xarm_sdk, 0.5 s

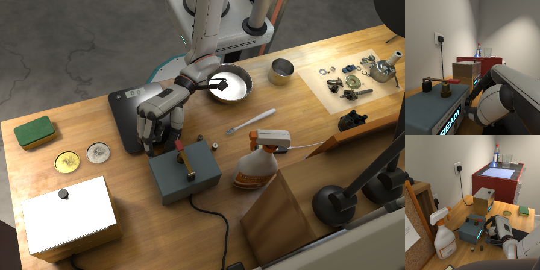R 413 512 48, 32 67 -67, 89 2 45, 6, tips 22 47 176, 22 87 178, 9 62 101, -14 57 90, -30 56 81. Camera 525 877 854, -27 -41 -87, -92 38 10
arm.set_servo_cartesian([413.4, 512.0, 48.1, 146.1, -36.2, 113.1])
arm.set_gripper_position(39)
arm.move_thumb(21.5, 46.7, 176.0)
arm.move_index(21.9, 86.9, 177.9)
arm.move_middle(9.3, 61.7, 101.3)
arm.move_ring(-14.0, 57.4, 90.0)
arm.move_little(-30.1, 56.0, 81.5)

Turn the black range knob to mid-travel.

arm.set_servo_cartesian([414.3, 511.7, 48.7, 156.0, -39.5, 107.0])
arm.set_gripper_position(0)
arm.move_thumb(24.3, 74.2, 165.6)
arm.move_index(26.9, 57.9, 166.9)
arm.move_middle(9.4, 61.9, 93.1)
arm.move_ring(-13.9, 58.6, 82.4)
arm.move_little(-29.7, 57.9, 75.0)
